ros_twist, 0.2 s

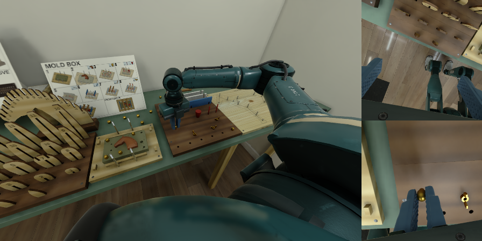R 430 -218 56, -1 -1 -100, -2 -100 1, 12. L 438 325 298, 0 0 -100, 0 -100 0, 110. Base. Head -31 43. Camera 100 -43 433, 62 -38 -68, -52 -85 0

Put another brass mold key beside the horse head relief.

right_twist: {linear: {x: 0.139, y: 0.245, z: 0.000}, angular: {x: 0.00, y: 0.00, z: 0.00}}
right_gripper: {position: 0.000}
left_twist: {linear: {x: 0.000, y: 0.000, z: 0.000}, angular: {x: 0.00, y: 0.00, z: 0.00}}
left_gripper: {position: 0.110}
cmd_vel: {linear: {x: 0.000, y: 0.000}, angular: {z: 0.00}}
head: {pan: 0.00, tilt: 0.00}
